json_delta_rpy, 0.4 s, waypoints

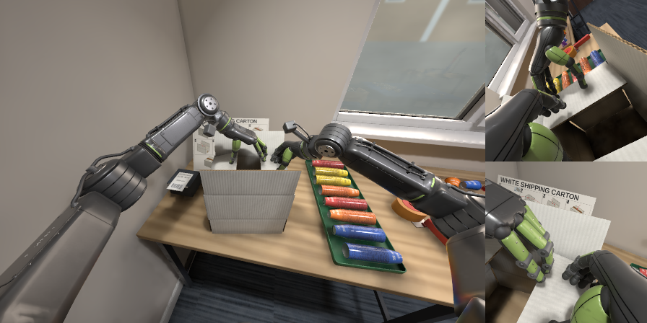R 542 -159 256, 6 46 -89, 99 -15 -1, 60, tips 15 9 124, 22 84 125, 5 84 125, -11 84 121, -27 87 110. L 563 -62 272, -1 -11 -99, 5 99 -11, 96, tips 15 11 123, 21 -104 125, 4 -106 125, -13 -107 122, -28 -104 102. Base. Head -5 38. Camera 108 -7 620, 79 -6 -61, -8 -100 0

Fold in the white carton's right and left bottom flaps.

{"right": {"position": {"x": -1.4, "y": -11.9, "z": -8.6}, "rotation": {"roll": 0.9, "pitch": 1.1, "yaw": -0.3}, "grip": 0.63, "thumb": {"thumb_x": 0.1, "thumb_y": 0.1, "thumb_z": 0.0}, "index": {"index_x": -0.4, "index_y": 0.2, "index_z": 0.0}, "middle": {"middle_x": -1.3, "middle_y": 0.2, "middle_z": -0.3}, "ring": {"ring_x": -1.8, "ring_y": 0.4, "ring_z": 0.6}, "little": {"little_x": 0.1, "little_y": 0.0, "little_z": 0.0}}, "left": {"position": {"x": 0.1, "y": -11.2, "z": -33.9}, "rotation": {"roll": 6.2, "pitch": -0.4, "yaw": 0.0}, "grip": 0.98, "thumb": {"thumb_x": 0.8, "thumb_y": -7.3, "thumb_z": 2.2}, "index": {"index_x": 0.0, "index_y": -1.4, "index_z": -0.5}, "middle": {"middle_x": 0.1, "middle_y": 0.5, "middle_z": -0.3}, "ring": {"ring_x": 0.1, "ring_y": 0.0, "ring_z": 0.0}, "little": {"little_x": -0.7, "little_y": 0.5, "little_z": -0.3}}, "base": {"forward": -0.1, "left": -1.1, "turn_left": -0.1}, "head": {"pan": -0.9, "tilt": 0.0}}
